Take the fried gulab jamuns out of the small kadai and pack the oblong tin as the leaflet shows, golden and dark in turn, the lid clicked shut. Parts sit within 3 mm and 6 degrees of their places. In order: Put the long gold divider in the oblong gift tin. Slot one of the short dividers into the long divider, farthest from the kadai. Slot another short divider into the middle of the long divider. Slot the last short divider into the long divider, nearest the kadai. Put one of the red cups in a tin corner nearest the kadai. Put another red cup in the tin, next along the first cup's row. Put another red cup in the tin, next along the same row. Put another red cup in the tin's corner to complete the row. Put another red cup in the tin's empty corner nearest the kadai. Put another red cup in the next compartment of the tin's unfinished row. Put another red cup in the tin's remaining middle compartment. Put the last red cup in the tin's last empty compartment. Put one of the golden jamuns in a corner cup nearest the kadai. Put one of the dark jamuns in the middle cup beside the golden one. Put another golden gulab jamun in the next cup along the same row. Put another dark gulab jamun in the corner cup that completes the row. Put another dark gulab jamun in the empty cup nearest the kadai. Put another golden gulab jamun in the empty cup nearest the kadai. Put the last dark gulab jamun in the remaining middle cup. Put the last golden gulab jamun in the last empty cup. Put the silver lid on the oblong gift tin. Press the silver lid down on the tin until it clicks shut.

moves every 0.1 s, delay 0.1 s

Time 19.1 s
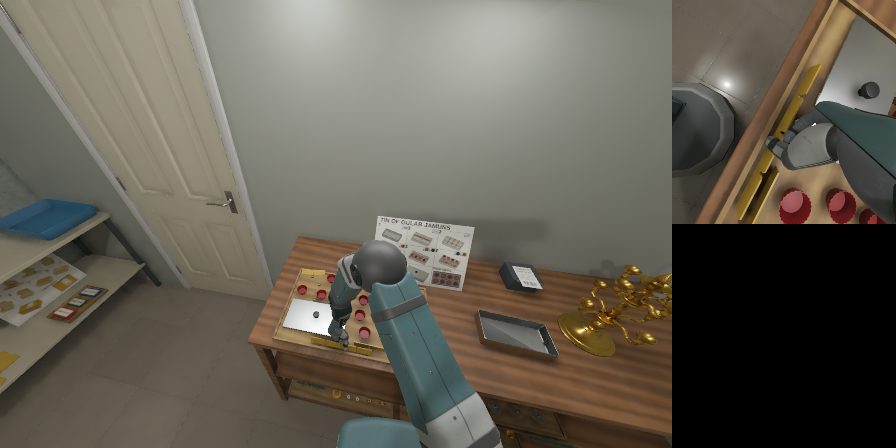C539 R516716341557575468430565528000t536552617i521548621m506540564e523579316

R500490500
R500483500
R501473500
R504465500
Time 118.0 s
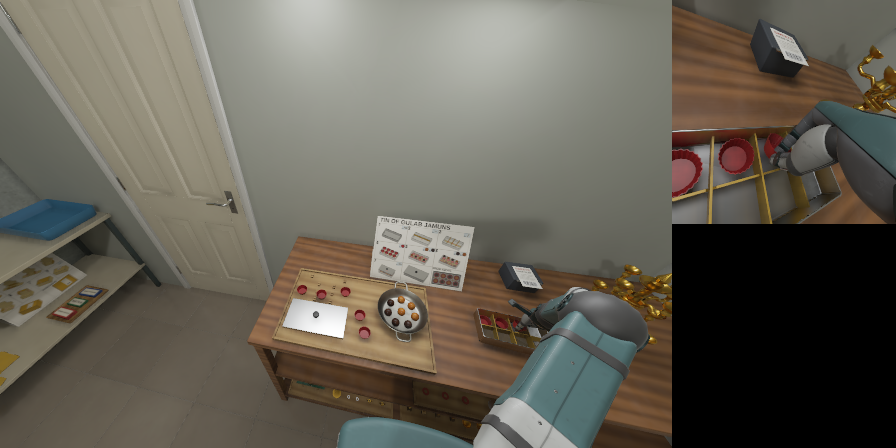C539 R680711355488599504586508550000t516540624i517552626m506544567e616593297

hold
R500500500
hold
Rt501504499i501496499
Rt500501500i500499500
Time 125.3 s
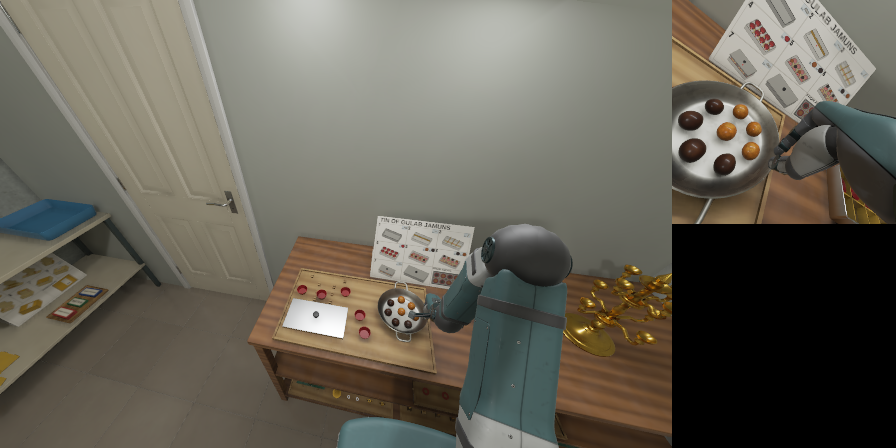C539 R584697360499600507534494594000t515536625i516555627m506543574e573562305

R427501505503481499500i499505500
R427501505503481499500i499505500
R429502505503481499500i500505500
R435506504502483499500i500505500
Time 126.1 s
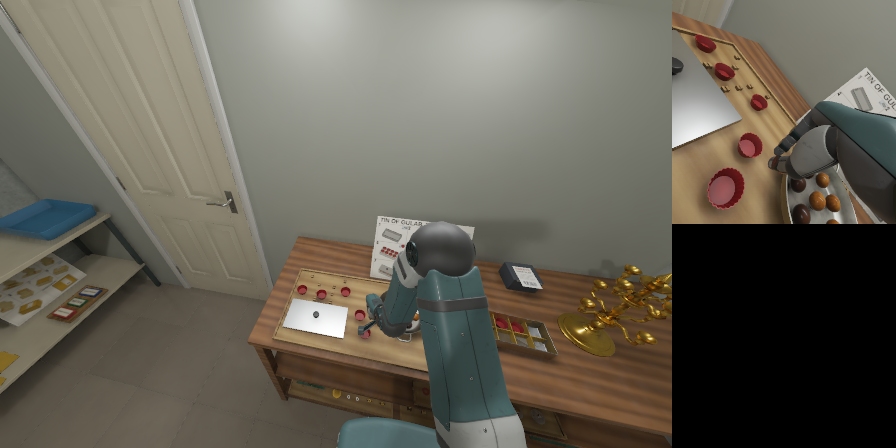C539 R535701363498599513488486598000t515536625i516555627m506543574e546566312

Ri500505500
Ri500505500
Ri500505500
Ri499505500
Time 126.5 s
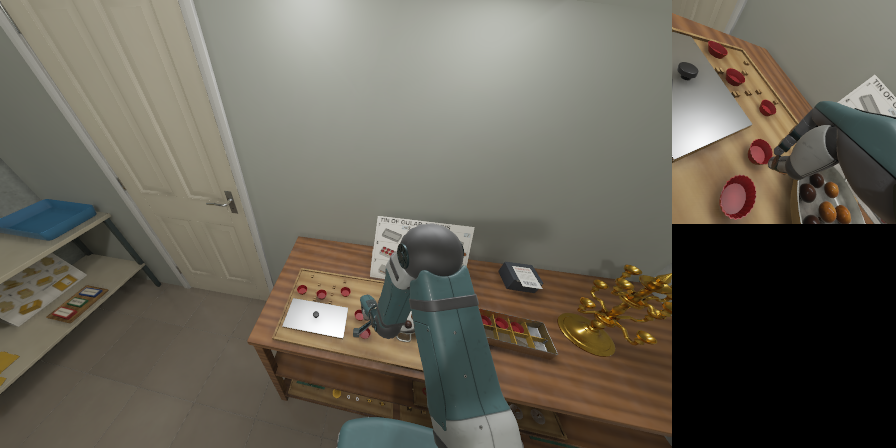C539 R531703363498599514485486598000t515536625i516555627m506543574e543568313

R499500500i499505500
R499500500i499505500
R499500501i499505500
Ri500505500
Ri500505500
Ri500505500
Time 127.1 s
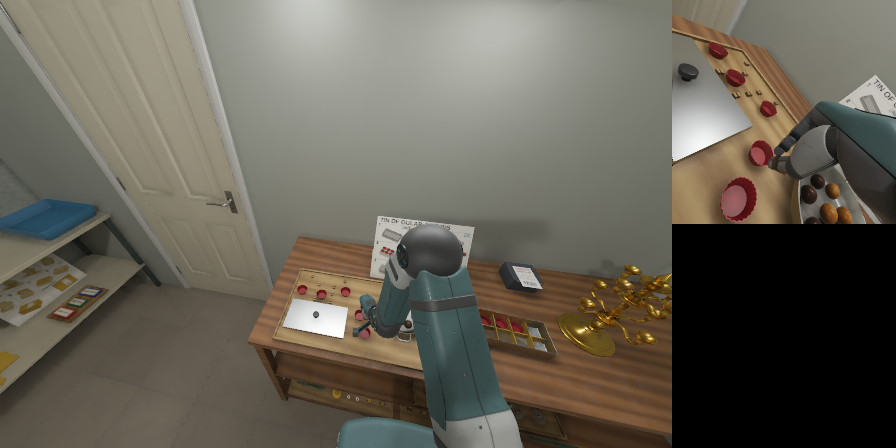C539 R531703363498599514485486598000t515536625i516556627m506543574e542568313

Ri499505500
Ri499505500
Ri499504500
Ri499504500
R499503500500500500500
R496511502500499500500
R493520504
R495523503500499500500
R498521501
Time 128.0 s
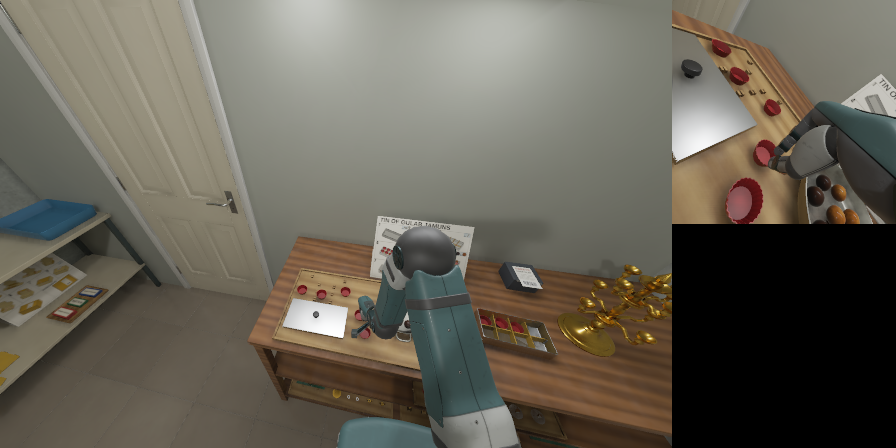C539 R529707364498599514484486598000t515536625i516555627m506543574e541572316

R499517500
R500513500
hold
hold
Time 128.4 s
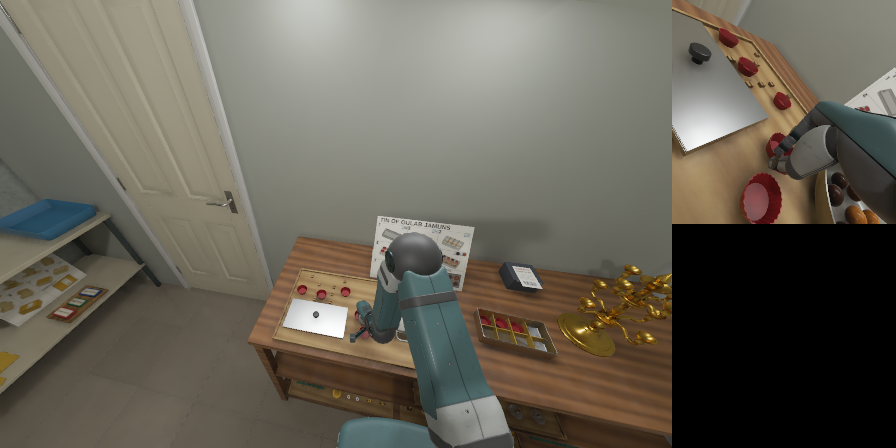C539 R529715364497599514483486598000t515536625i516555626m506543574e540579321

hold
hold
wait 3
Rt500504500i500499500
Rt500506500i501495499
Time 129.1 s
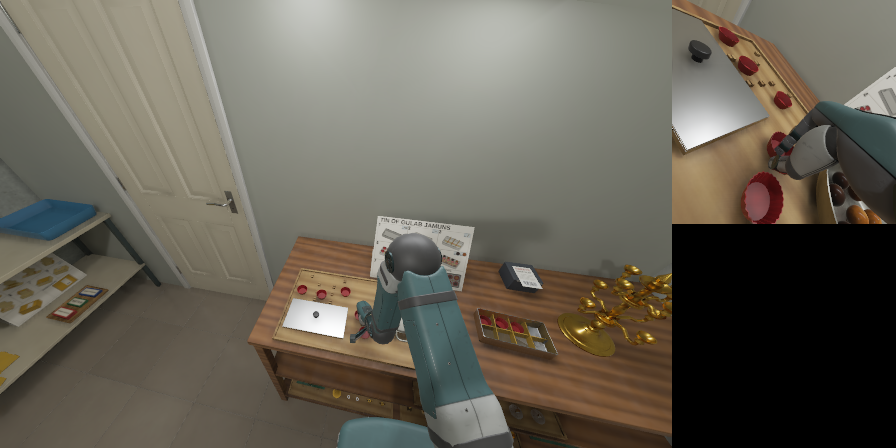C539 R529715364498599514484486598000t515536625i516555626m506543574e540579321

hold
R500489499t500502499i501496499
R501475499t500505498i501492498m500500499
R508461499500502500500m500500497
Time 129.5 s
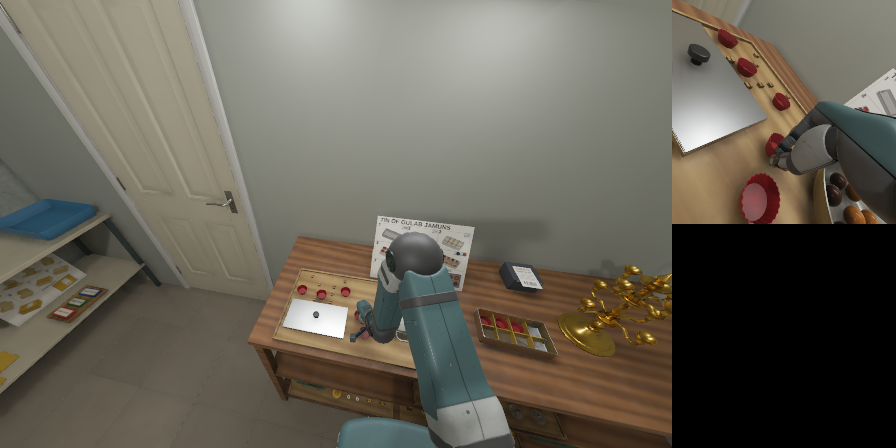C539 R529712364497599514484486598000t515539625i517552626m506543574e540578320

R517454499499504500500t500506498
R535460498498509501500m500500497
R553473496497514501500m500500497
R565487495497517501500m500500497
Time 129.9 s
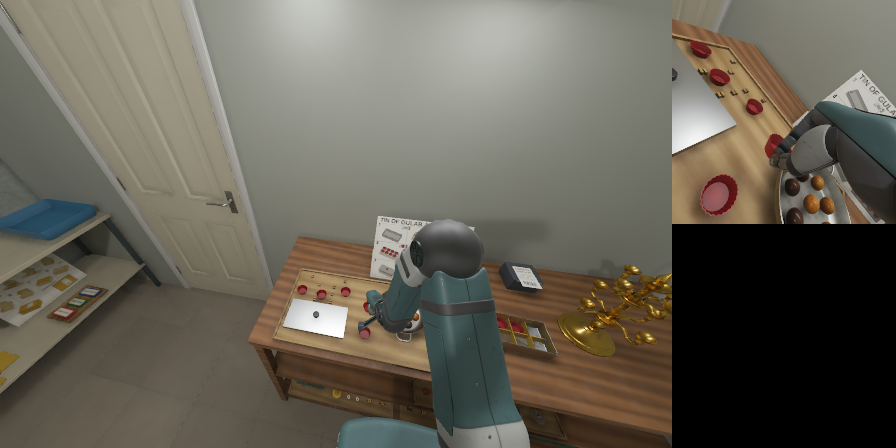C539 R539695363498599513493487599000t515540624i517551626m506544571e546562310

R570495495497519501500
R571499495498519501500m500500497
R573501495498519501500
R574501495498519501500
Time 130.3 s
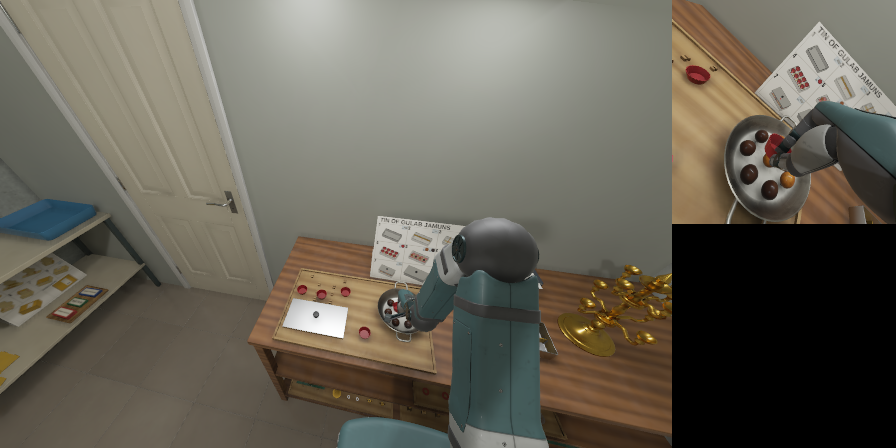C539 R567693361499600510520491598000t515540624i517551626m506544567e560558305

R574501494497519502500
R573501493497519502500
R574501493498518502500
R574500493498517501500
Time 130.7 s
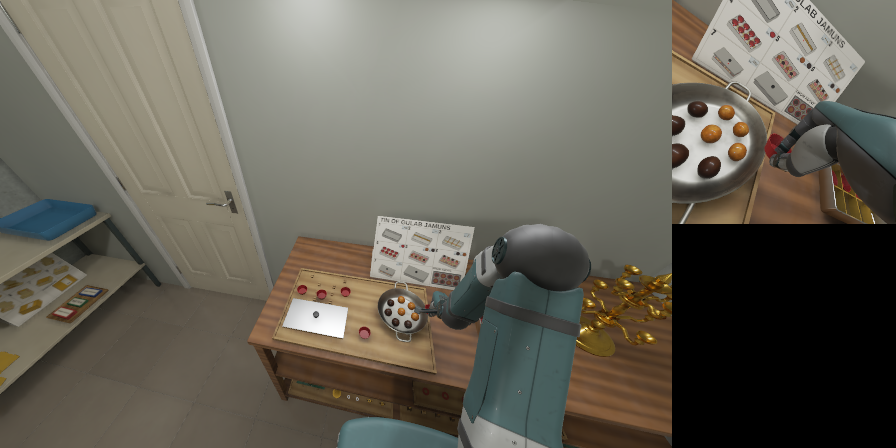C539 R596693359497600506545496589000t515540624i517551626m506544566e574559302

R575500493498516501500
R574501492498516502500
R574501492499516502500
R574500492499515502500
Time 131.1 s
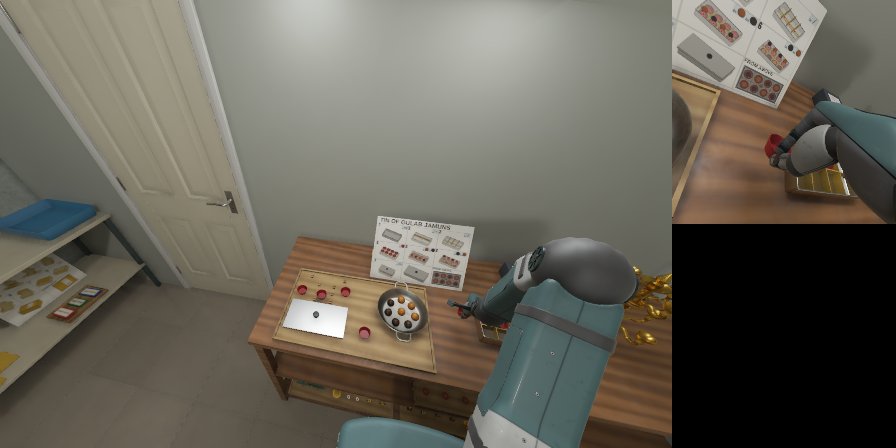C539 R625693357495600505565500576000t515540624i517551626m506544566e587562298

R574500493499514502500
R573501493499513502500
R573501492499512502500
R572501492499511502500
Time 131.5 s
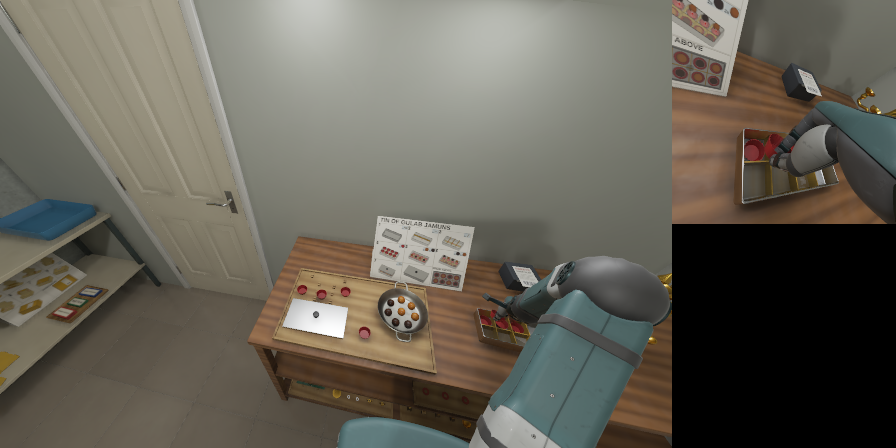C539 R654693355492600504579504562000t515540624i517551626m506544566e600568295

R572502492499511502500t502505498
R565507493500510502500
R556513494500508501500
R544516495500505500500
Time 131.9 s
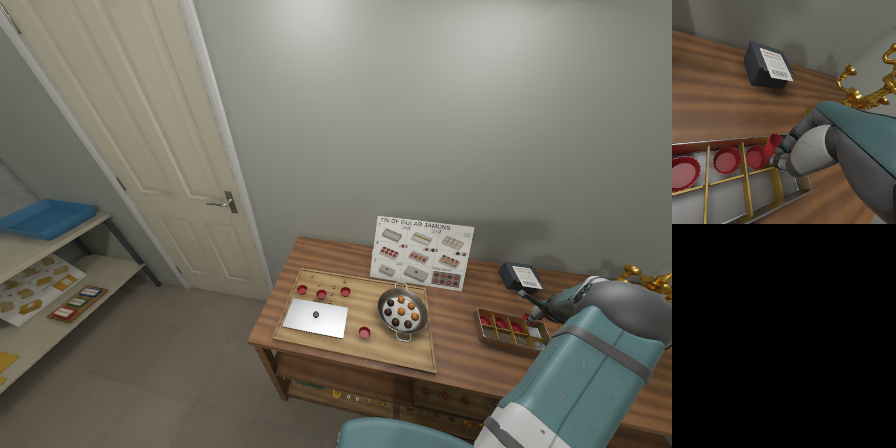C539 R682695353488599504587508549000t516539624i517551625m506544566e611580293

R533517496500504500500
R519512498
R508506498
hold
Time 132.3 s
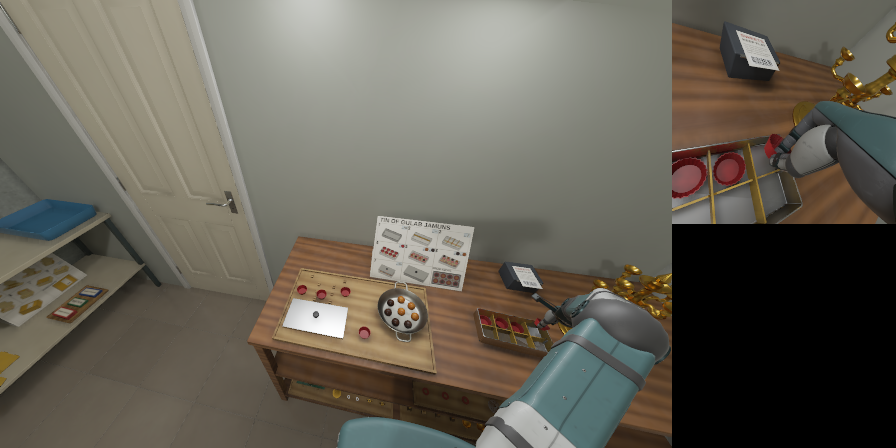C539 R693700351488599504589509545000t516539624i517551625m506544566e618592293

hold
R500510500
R499520499
R499524500
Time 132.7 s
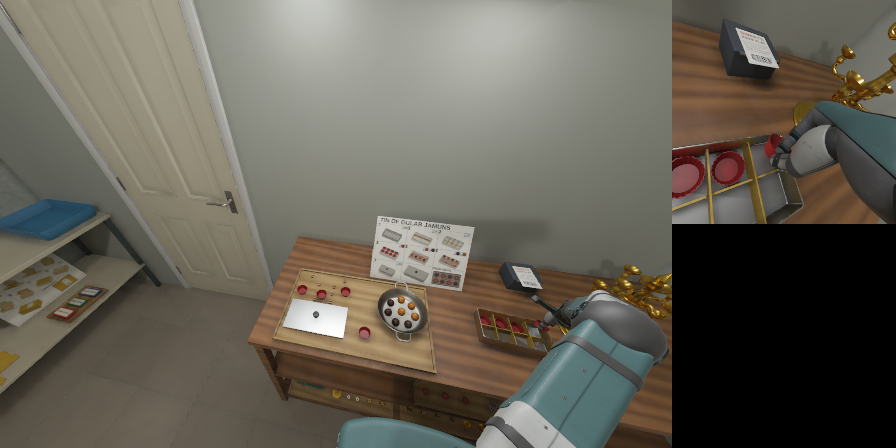C539 R694703351488599504589509545000t516539624i517551625m506544566e619593293

R500521501
R501517502
R501513502
R500507502
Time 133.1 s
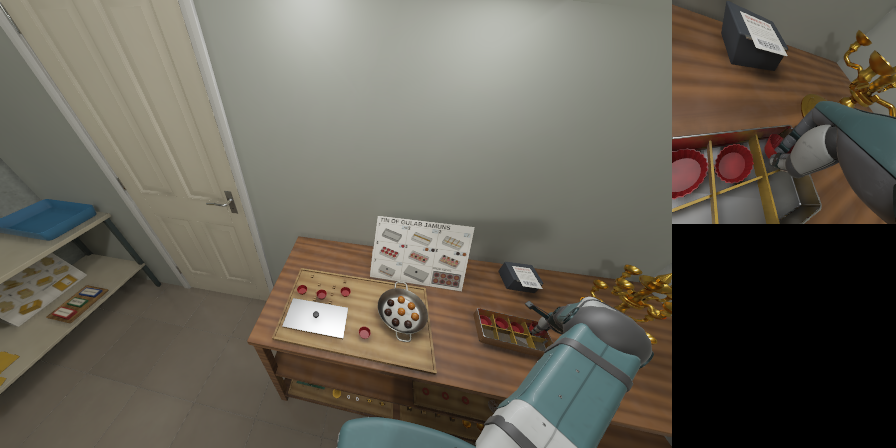C539 R694711352488599504589508545000t516539624i517551625m506544566e621599294

hold
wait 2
Rt500503499i500497499
Rt500501500i500499500
Rt500498500i500502500
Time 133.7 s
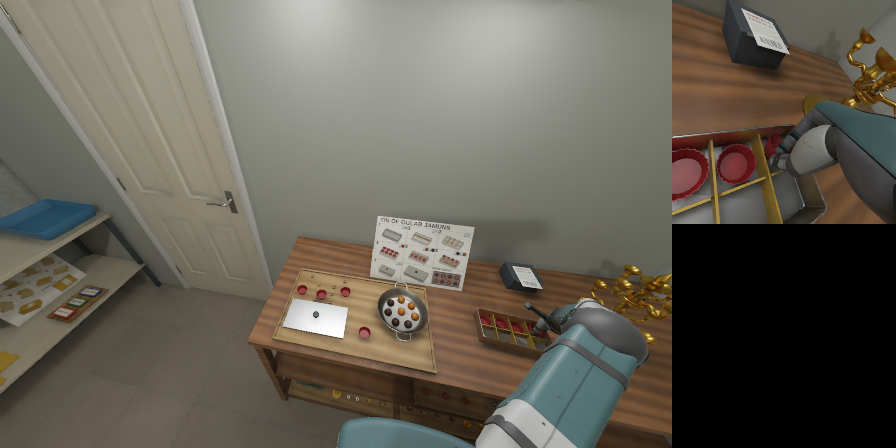C539 R694713352488599505589508545000t516539624i517551625m506544566e621601295

Rt500496500i499504500
Ri499505501
Ri499507501
Ri499505500
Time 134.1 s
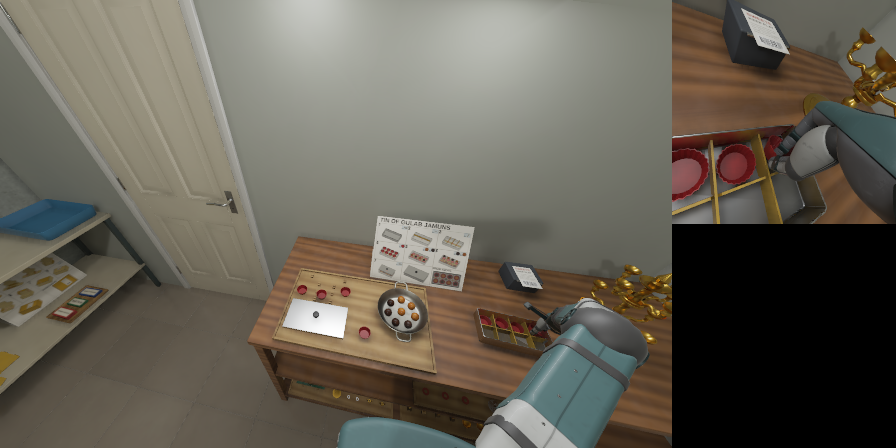C539 R694713352488599505589508545000t515535624i517552626m506544566e621601295

Rt500501500i499505500m500500504
Ri500505500m500500506
Ri500506500m500500506
Ri500505500m500500504
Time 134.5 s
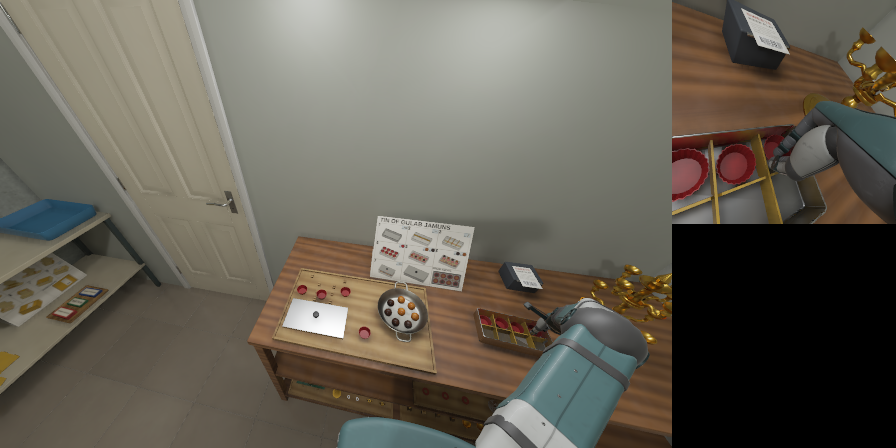C539 R694713352488599505589508545000t515536624i517552626m506543571e621601295

Ri499505499
Rm500500502
Ri499504499
hold
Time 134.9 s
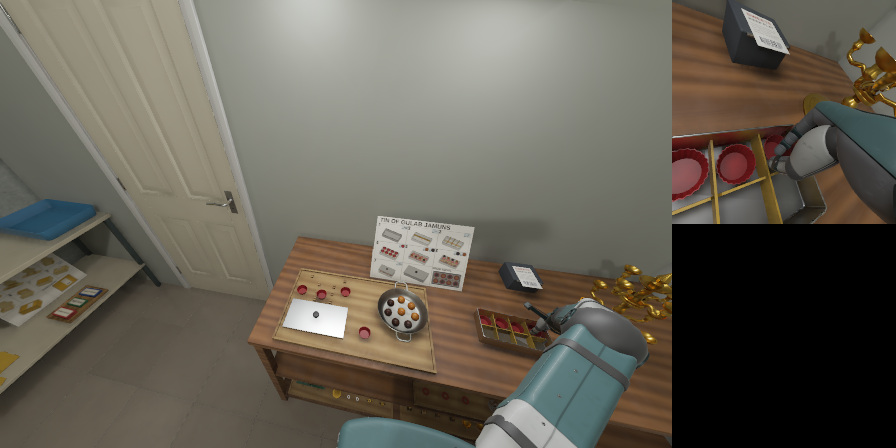C539 R694713352488599505589508545000t516536624i516556625m506543574e621601295

hold
R500494500
R500485500
R497474500
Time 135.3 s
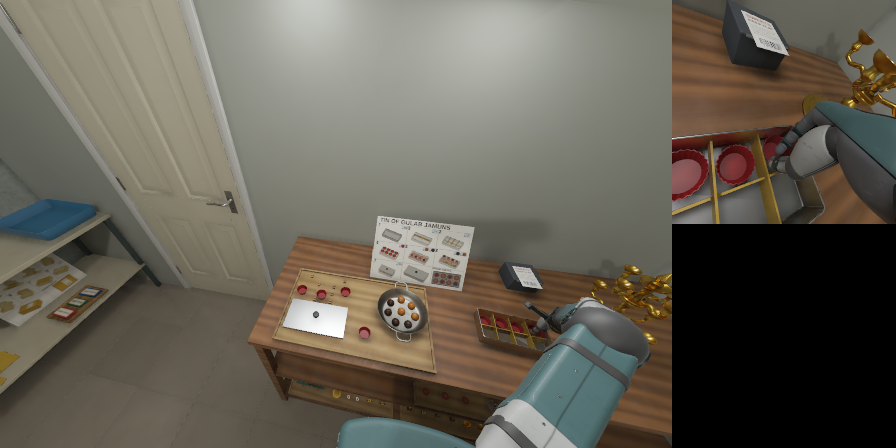C539 R694711352488599505589508545000t516536624i516558625m506543574e621600295

R490466500500499500500
R475467501499497500500
R455479501499494500500
R440491502498492500500
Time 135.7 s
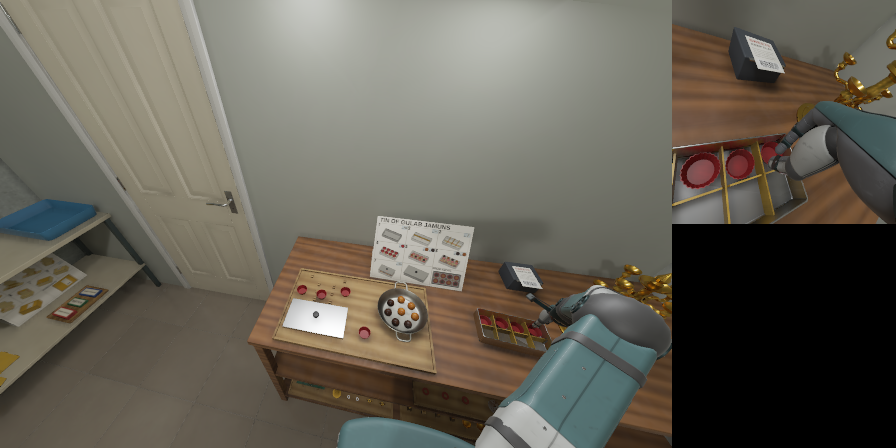C539 R686698352489599504587508548000t515536624i516558625m506543574e617588294

R433497503498490500500
R431499503498490500500
R431500503498489501500
R430501503498489501500
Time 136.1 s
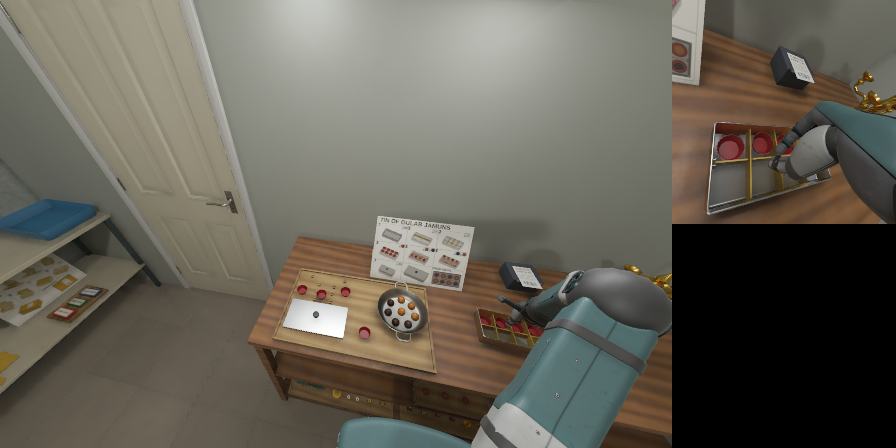C539 R659697352489599501580508559000t515536624i516558625m506543574e606574295

R430501503499488500500
R430501504499487500500
R429500504498486500500
R429500504498486500500
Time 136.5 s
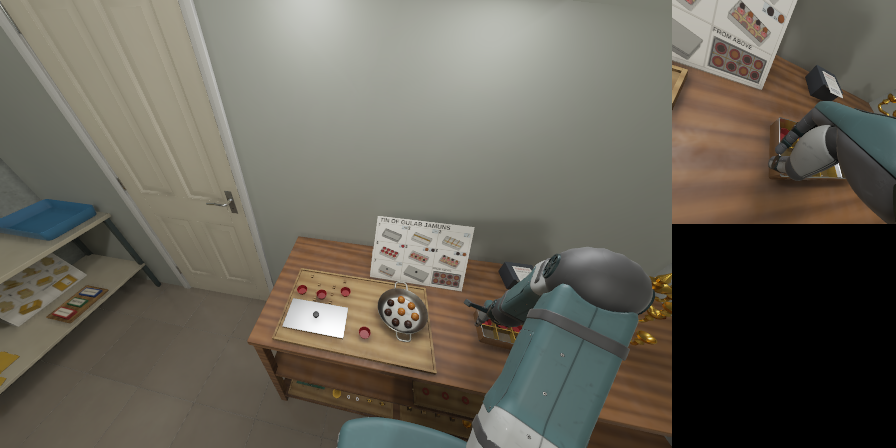C539 R631697353490599497568509573000t515536624i516558625m506543574e594566297

R429501504499485500500
R429501504499484500500
R428501504498483500500
R428500504499482500500
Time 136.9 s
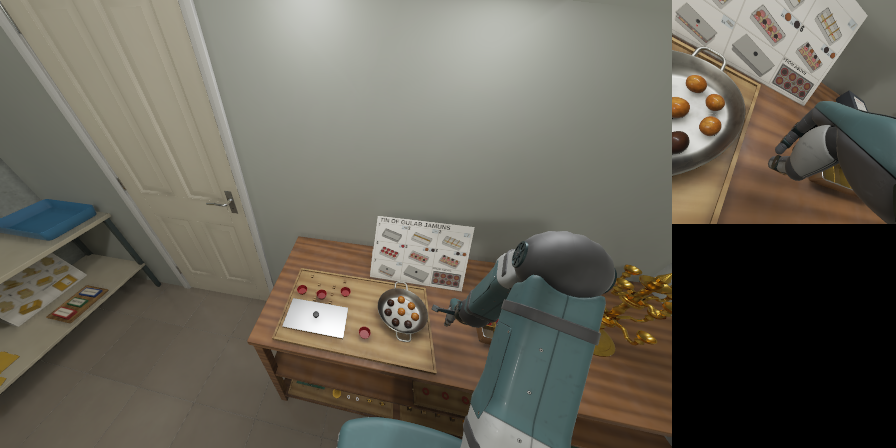C539 R602697353492599493550510586000t515536624i516558625m506543574e582561300

R428500504499482500500
R427500504499481500500
R427501504499480500500
R427501503499480500500
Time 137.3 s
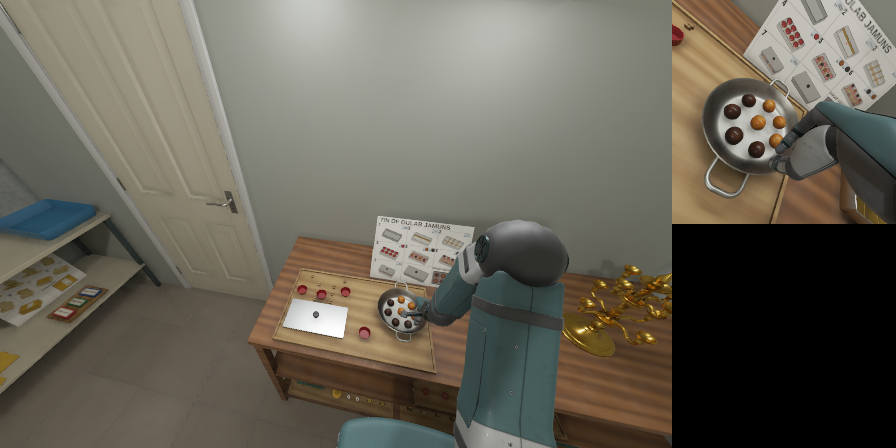C539 R574697354496599490525511596000t515536624i516558625m506543574e568558303

R427501503499480500500
R431504503499481500500
R439509502500484500500
R449512502500487500500
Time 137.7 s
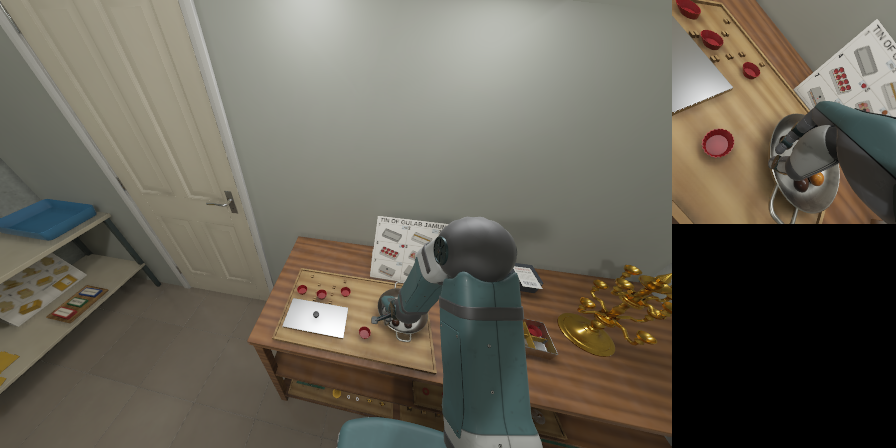C539 R547698355500599488498512599000t515536624i516558625m506543574e553558305

R460513501500490500500
R473510501500493500500
R486506500
hold
